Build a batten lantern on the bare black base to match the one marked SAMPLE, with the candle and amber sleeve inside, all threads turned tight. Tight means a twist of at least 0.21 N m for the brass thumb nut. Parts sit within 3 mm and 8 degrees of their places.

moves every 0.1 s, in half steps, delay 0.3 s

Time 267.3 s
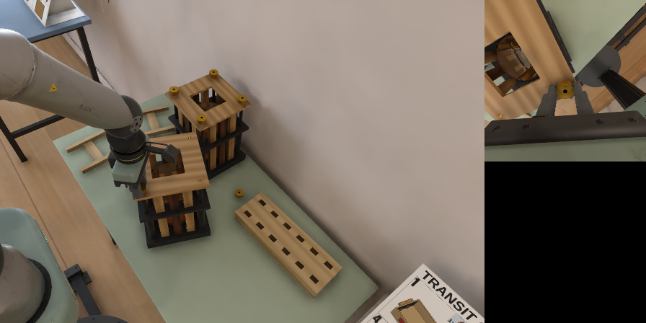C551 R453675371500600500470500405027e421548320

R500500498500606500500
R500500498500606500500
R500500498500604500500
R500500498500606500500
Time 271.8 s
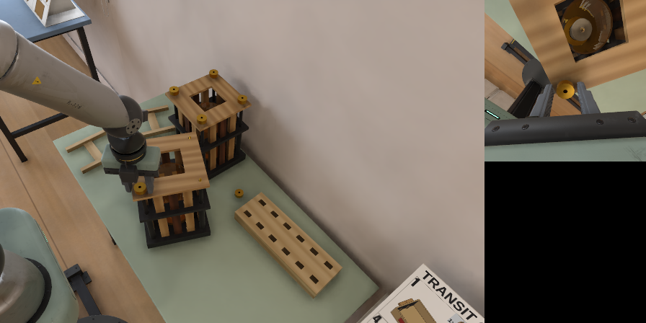C551 R453675371500600500600500497038e414547326

hold
R500502500
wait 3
R500500500500470500500
R500500500500436500500
R500500500500414500500
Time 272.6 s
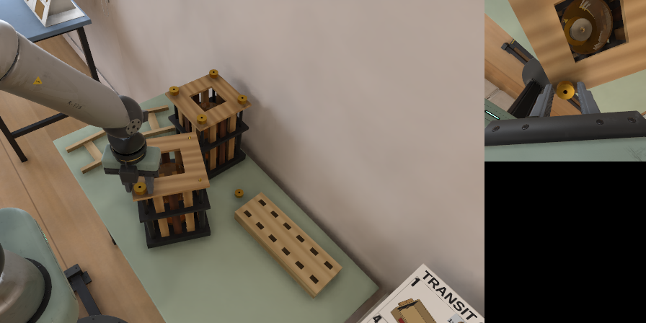C551 R453675371500600500600500497038e414547327

R500500500500402500500
R500500500500408500500
R500496500500426500500
R500480500500458500500
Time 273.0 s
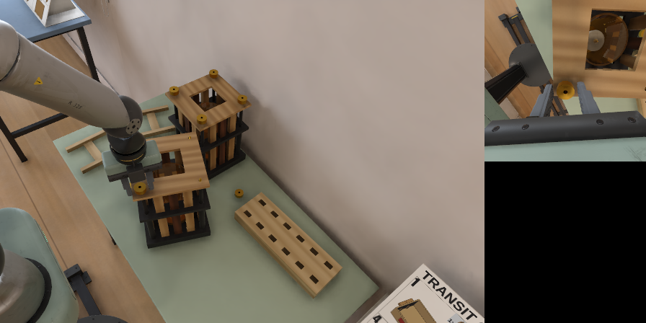C551 R453675371500600500583500555038e415547326

R498462502500486500508
R490452514500494498500
R483454533500490498500
R470472557499478496500
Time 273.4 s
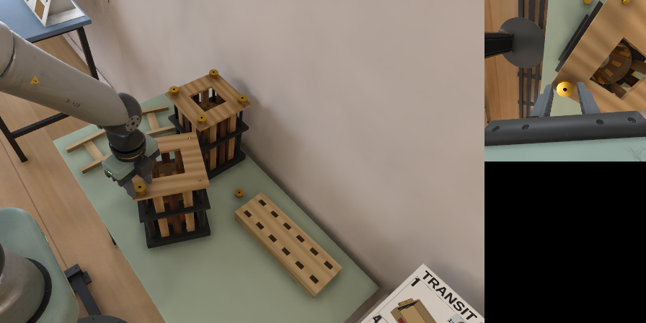C551 R453671371500600500559500581046e412547323

R459492579499468492500
R451504590499466490500
R449508590497466490500
R451510590497464492500
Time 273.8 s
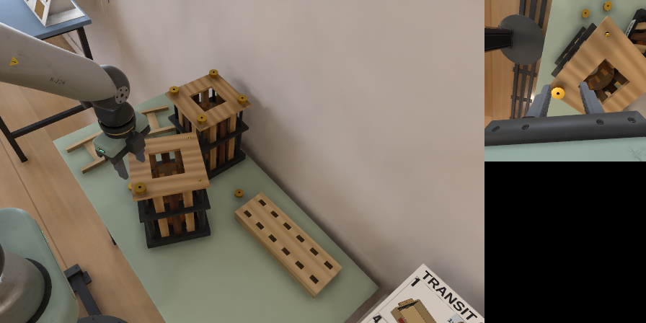C551 R446664383504600500545498589046e409546324

R451512590497464492500
R452520586497466492500
R457530579497470492500
R473548552499480494500
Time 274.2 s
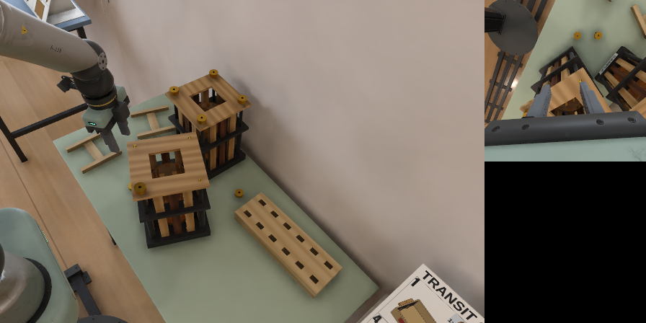C551 R435666403511599499519499598046e413550336

R487568524500490498500
R495586507e521534558
R498600502e521540564
R500606500e512546569
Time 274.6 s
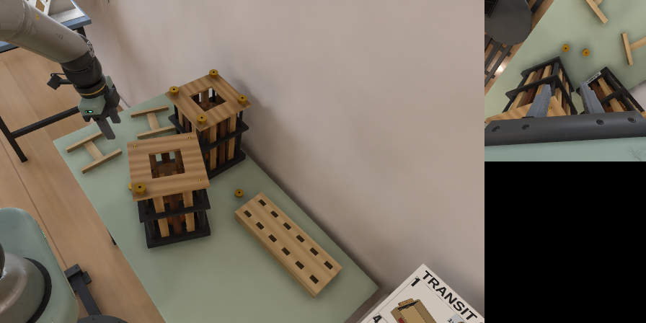C551 R429677415515599499503501600046e415556351

R500606498e505550572
R500606500e499556573
R500606500e492562572
R500604500e486568571
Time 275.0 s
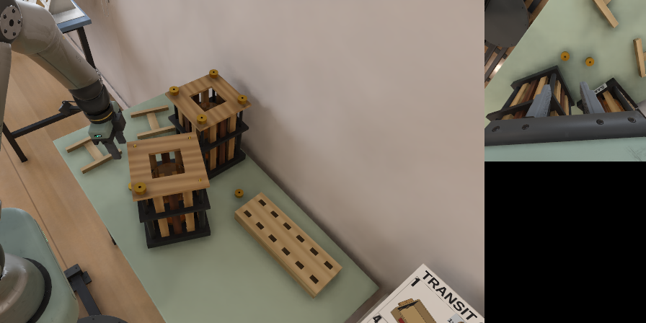C551 R428700415515599499503501600046e419566367

R500598500e483568565
R500576498e483556551
R500552500e485538533
R500526500e490520516
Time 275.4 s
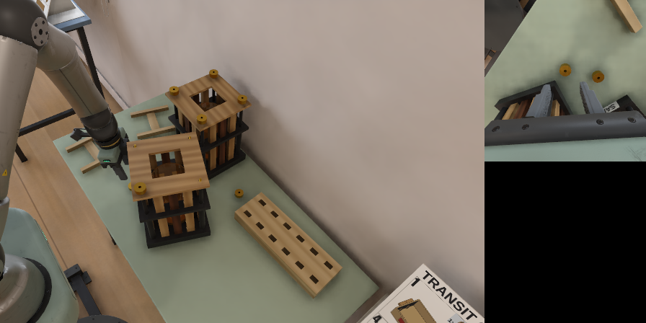C551 R428723415515599499503501600046e417581382

Re497506505
hold
hold
R504520499
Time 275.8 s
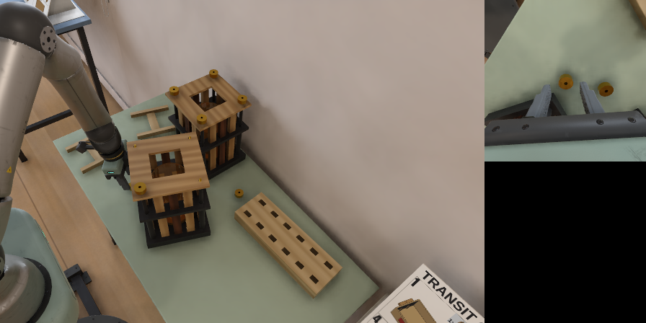C551 R428731415515599499503500600046e415587387

R510540501
R510544501
R506536499502500498500
R502520500
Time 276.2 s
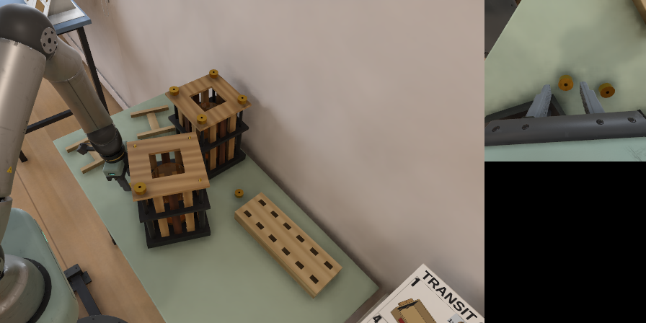C551 R429735415515599499503500600046e415591389

hold
hold
R500500500500500500472
hold
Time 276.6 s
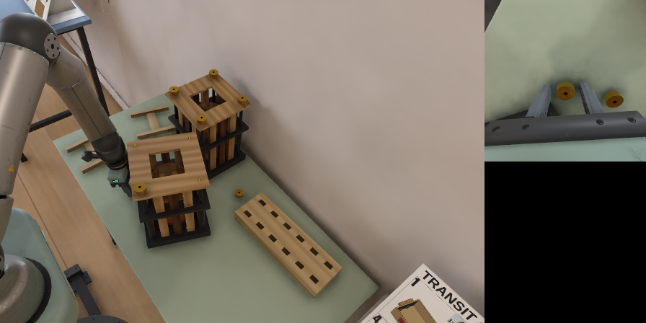C551 R430740415516599500503500600046e412595392

hold
hold
hold
hold
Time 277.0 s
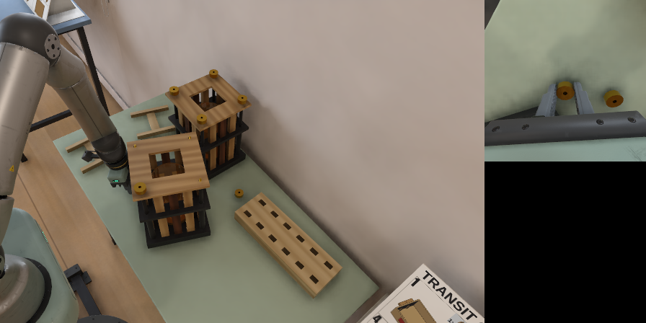C551 R430740415516599500503500600027e413595392

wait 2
R500496500
R500480500
R500460500
R500436500e527446462
R500416500e533432447
R500402500e527426435
R500396498e520426430
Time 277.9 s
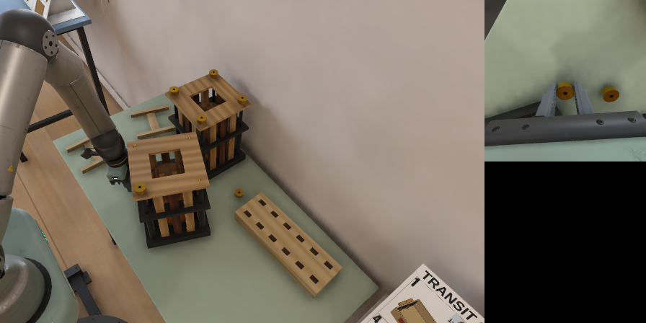C551 R430734415516599500503500600027e415587387

R500394500e516430427
R500394500e511436426
R500394500e503442425
R500394500
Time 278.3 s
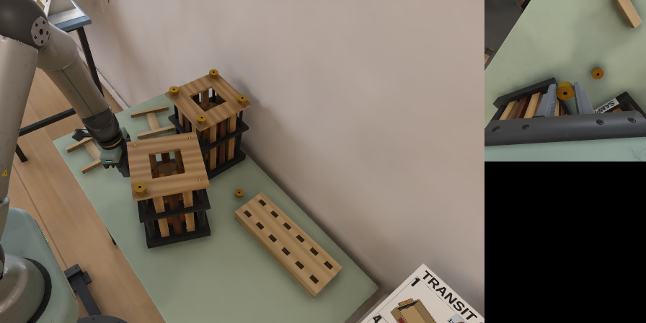C551 R430708415516599500502499600027e419571372

R500396500
R500398500
R502414500498496502500
R506436497498492502500
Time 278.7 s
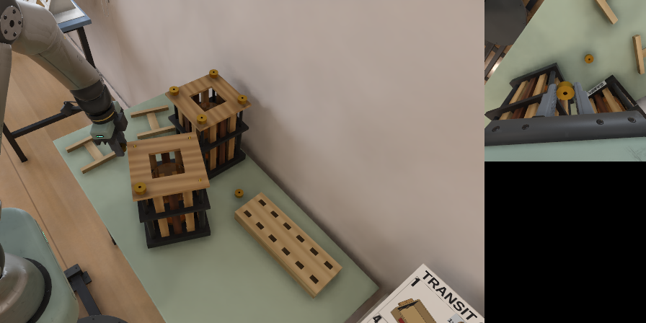C551 R430688415516599500502499600027e418559355

R512462496500484500500
R515480494500474500500
R519492491500468502500
R523498489498464502500
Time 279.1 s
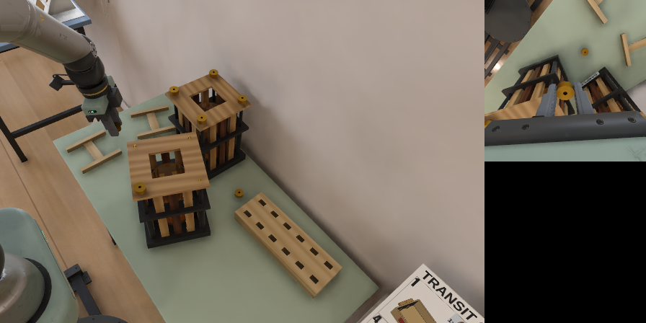C551 R431670415515599500498500600027e416553345

R523500489500464500500
R523502489500464500500
R523502489500464500500
R523502489500464500500
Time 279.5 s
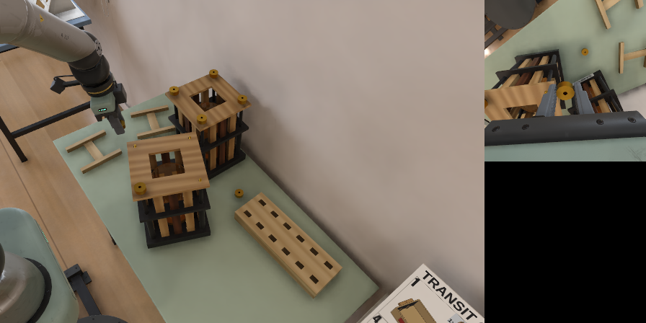C551 R435669413514599504472500596027e418552341

R521502489500464500500
R521502491502464500500
R523502489502464500500
R521502489500466498500
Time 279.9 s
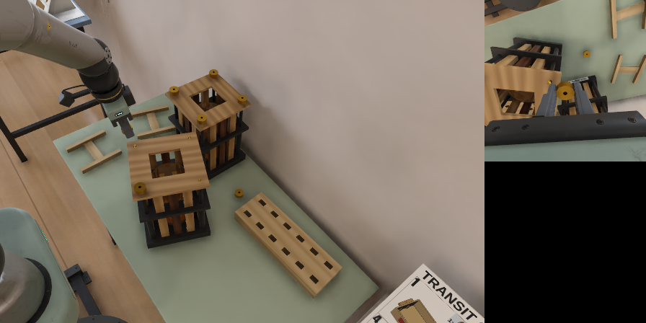C551 R440669410512599508447500585027e420552338

R517502491500474498500
R511502494500482500500
R506500497
R502500500500498500500
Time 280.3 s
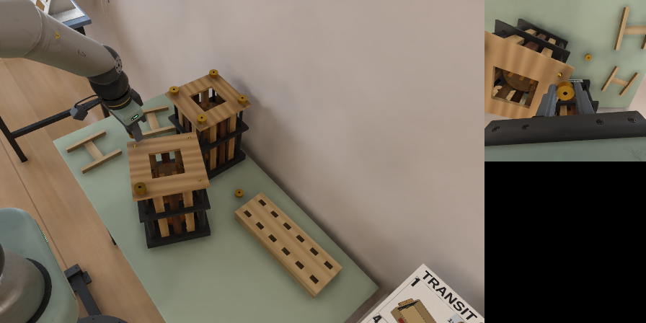C551 R445670408511599511426500568027e423551335

hold
hold
R495506495498500500500
R491512491494500503500
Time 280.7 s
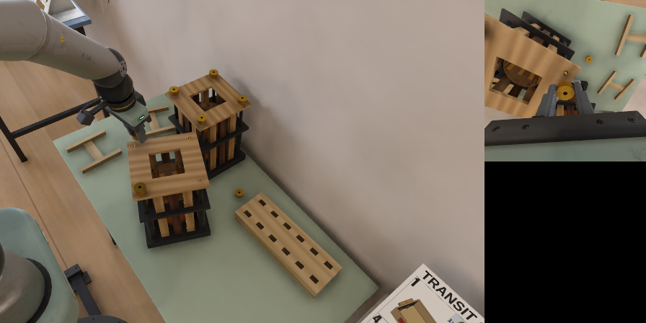C551 R446670407510599512422500563027e423552335

R488514490493500505500
R491512491495500505500
R493510493496500503500
R497508496
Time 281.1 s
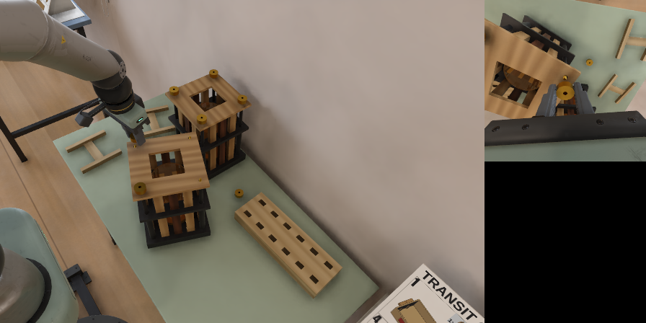C551 R444672406508599509422500563027e424552336

R500508500
R500508500
R500510500
R500510500
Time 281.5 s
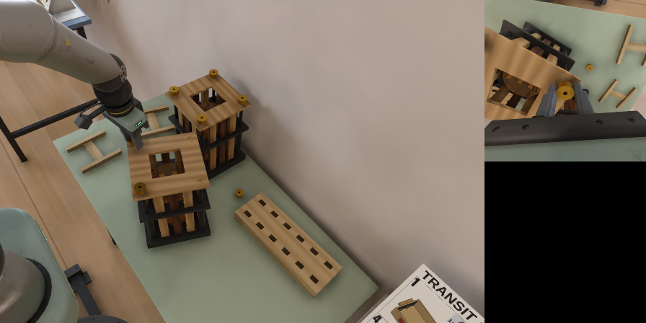C551 R444674405507600507422501563027e425553337

R498506502500506502500
R498506500500514502500
R498506502500514500500
R498506502500512500500
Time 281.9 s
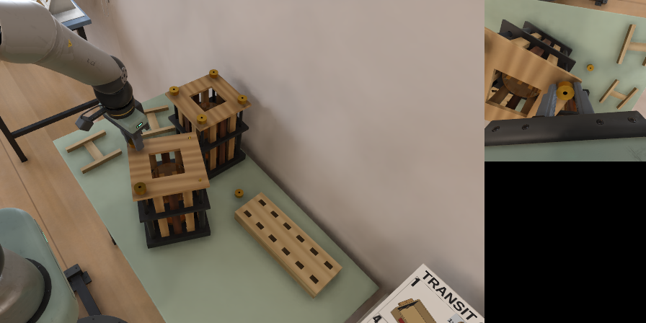C551 R444675405507600507424501565027e426553338

R498506502500512502500
R498506500500512500500
R498506502500510500500
R498506502500512502500
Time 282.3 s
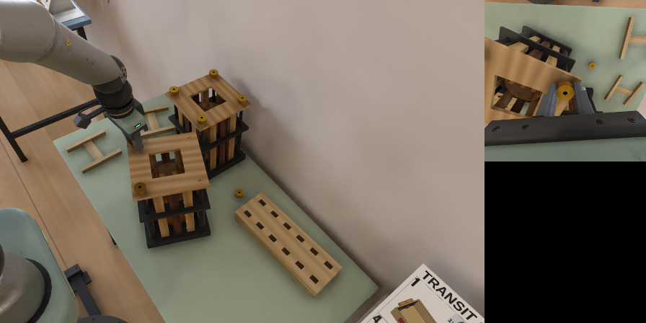C551 R444675405507600506430501572027e425553338

R498506500500520500500
R498506500500528500500
R498506500500524502500
R498506502500516502500
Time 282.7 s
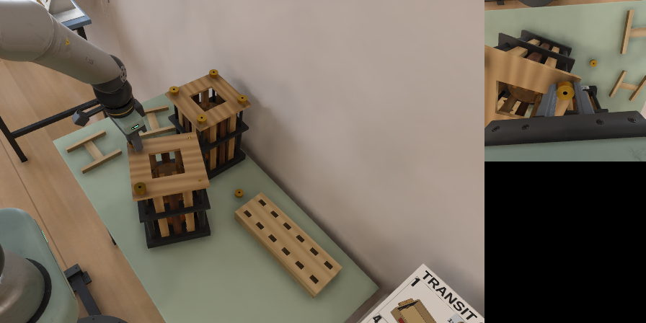C551 R444675405508600505439501579027e424553339

R498506502500508500500
hold
hold
R498502502
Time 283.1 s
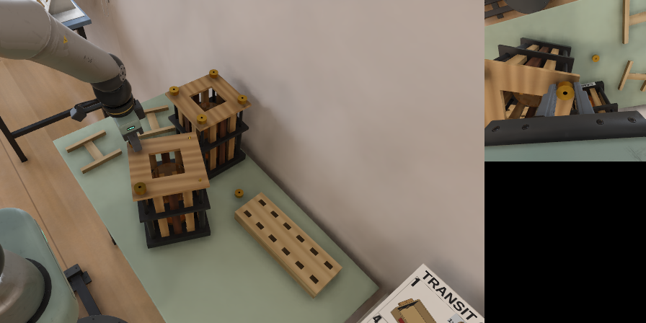C551 R444675405509600504450501586027e423553340

R498498502e507500495
hold
hold
R498496502
hold
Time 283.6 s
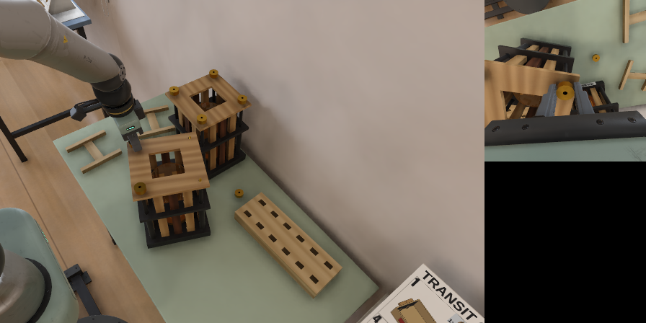C551 R444675405509600504450501587027e424553339

R500500500
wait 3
R500500500500500500510
R500500500500500500509
hold
hold
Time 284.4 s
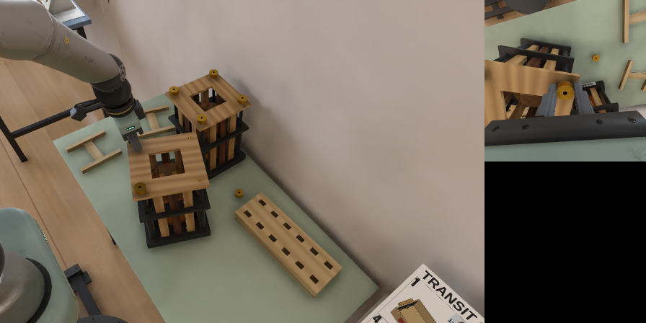C551 R444675405509600504450501587027e424553339

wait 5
R498498500500496500500
R498498502498492502500
R498498500497488505500
R500500500497488505500
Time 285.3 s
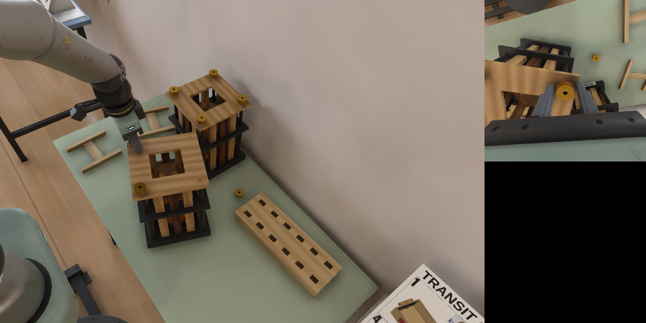C551 R444675405509600505449501586036e424553339

R500500500498488502500
R500500500498486502500
R500500500498486502500
R500500500498486502500
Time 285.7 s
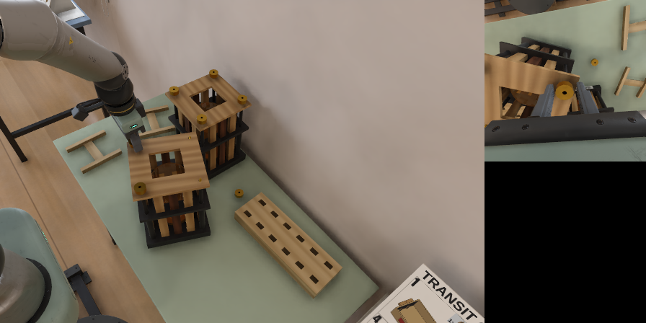C551 R444674405506600503441501581036e426554339

R498500500496486503500
R500500500496486503500
R500500500499488504500
R500500498499488504500
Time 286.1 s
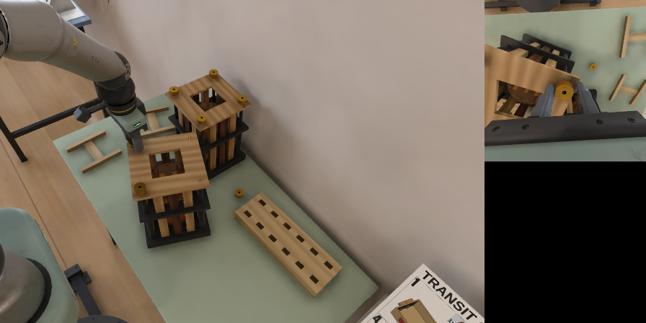C551 R443674405504600502433501574036e427554339

R500500500498488502500
R500500500498486502500
R500500500498468502500
R500500500500442500500
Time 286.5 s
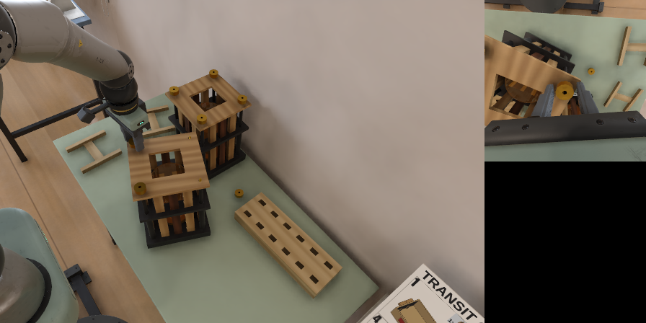C551 R443674405501600501426500567036e429555339

R500502500500418500500
R500502498500402500500
R500500500500394500500
R500500500500392500500e536512487
